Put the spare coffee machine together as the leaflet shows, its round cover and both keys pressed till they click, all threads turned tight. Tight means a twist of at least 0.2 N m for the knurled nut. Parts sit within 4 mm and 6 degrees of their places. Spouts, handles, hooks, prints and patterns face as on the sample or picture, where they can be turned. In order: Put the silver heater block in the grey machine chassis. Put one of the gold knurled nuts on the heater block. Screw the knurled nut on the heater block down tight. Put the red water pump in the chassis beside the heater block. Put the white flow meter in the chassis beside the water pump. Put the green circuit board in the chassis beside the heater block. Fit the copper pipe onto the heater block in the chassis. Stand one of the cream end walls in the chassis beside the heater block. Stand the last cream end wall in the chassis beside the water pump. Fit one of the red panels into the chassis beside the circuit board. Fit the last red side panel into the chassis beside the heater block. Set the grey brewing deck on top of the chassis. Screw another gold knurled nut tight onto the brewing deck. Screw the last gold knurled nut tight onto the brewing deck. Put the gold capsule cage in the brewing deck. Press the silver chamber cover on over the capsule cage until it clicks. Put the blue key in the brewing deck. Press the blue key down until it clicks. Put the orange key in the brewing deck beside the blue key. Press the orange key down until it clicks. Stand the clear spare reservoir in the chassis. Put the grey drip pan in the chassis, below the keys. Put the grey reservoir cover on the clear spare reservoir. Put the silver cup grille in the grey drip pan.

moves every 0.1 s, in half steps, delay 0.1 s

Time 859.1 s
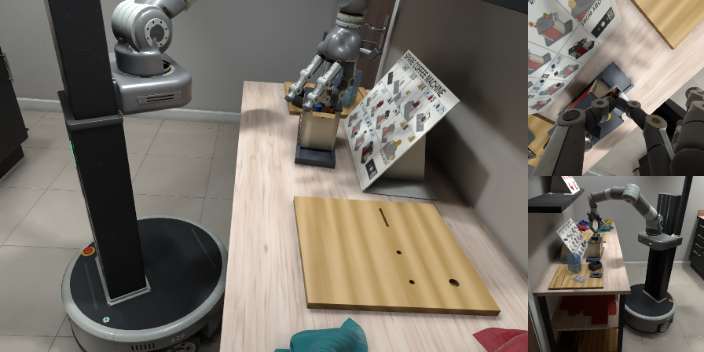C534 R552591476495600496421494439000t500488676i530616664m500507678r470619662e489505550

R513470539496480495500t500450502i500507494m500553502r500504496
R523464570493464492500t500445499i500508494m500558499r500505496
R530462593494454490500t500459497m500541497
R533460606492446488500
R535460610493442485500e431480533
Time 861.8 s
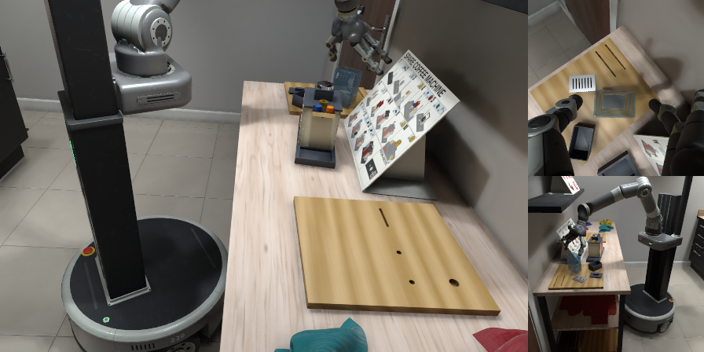C534 R586593576532588535577498436116t500429676i530625657m500569678r470625657e473496555

R500522497t500514500m500489500
R499528498m500489500
R499530498500498500500t500507500m500489500
R499528498m500489500
R502522499t500503500m500488500
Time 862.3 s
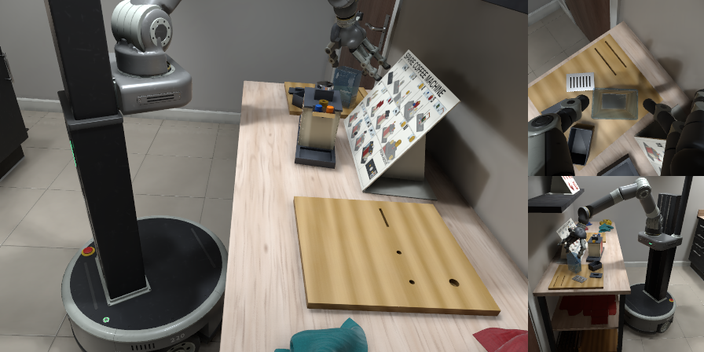C534 R586598576531588535577498436092t500442676i530625657m500557678r470625657e474497555

R500512500t500506500m500495500
R498502501t500508500m500495500
Rt500497500m500498500
Rt500503499i500497503m500486498r500498502
Rt500511499i500493506m500474495r500494505
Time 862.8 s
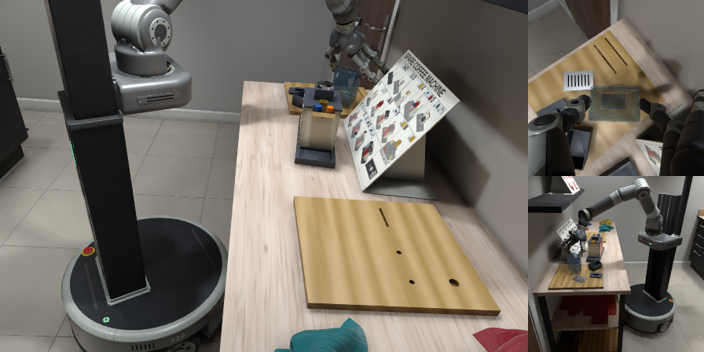C534 R586602576531588535577498436082t500444676i530625657m500549678r470625657e475498556

Rt500519498i500493506m500469493r500492507
Rt500520498i500492506m500472494r500492506
Rt500523497i500492506m500470493r500492506
Ri500492506r500492506
Ri500492505m500469493r500492505
